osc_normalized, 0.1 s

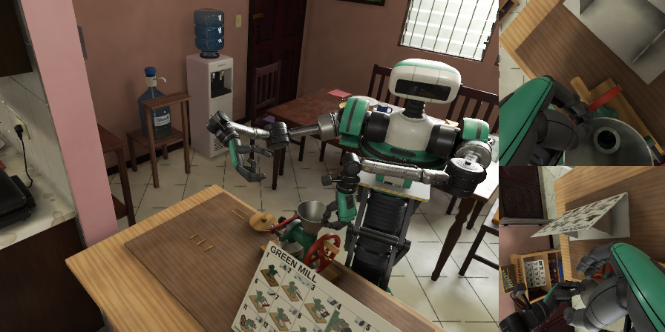R 487 -395 450, -10 99 -4, 66 3 -75, 53, tips 15 13 124, 23 81 126, 6 81 125, -10 40 66, -21 39 60. L 454 -179 277, -18 -52 -83, -47 -70 54, 0, tips 15 -39 124, 23 -51 125, 6 -51 125, -10 -43 56, -22 -42 51. Base. Camera 1381 -63 1026, -78 -34 -52, -41 91 4

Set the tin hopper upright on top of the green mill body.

[0.000, 0.000, 0.000, 0.000, 0.000, 0.000, -0.11, 0.000, 0.000, 0.000, 0.000, 0.000, 0.000, 0.000, 0.000, 0.000, 0.000, 0.000, 0.000, 0.000, 0.000, 0.000, 0.001, 0.002, -0.025, 0.000, 0.000, 0.000, 1.00, 0.000, 0.000, 0.000, 0.000, 0.000, 0.000, 0.000, 0.000, 0.000, 0.000, 0.000, 0.000, 0.000, 0.000, 0.000, 0.000, 0.000, 0.000]
